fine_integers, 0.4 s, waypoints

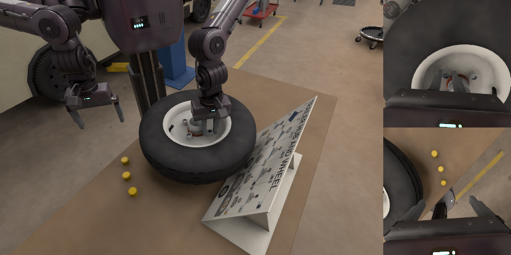R 338 -261 221, -1 1 -100, -25 -97 -1, 110. L 482 43 158, 1 0 -100, -28 -96 0, 25. Base. Camera 899 -212 664, -64 29 -71, 45 89 -4
33772,-26100,22115,-31088,3929,238,11000,48190,4252,15844,31072,-4462,116,2503,0,0,0

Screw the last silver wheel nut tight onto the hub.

33831,-26044,22104,-31101,3932,241,11000,48184,4913,15851,29963,9472,78,2503,8,4,1
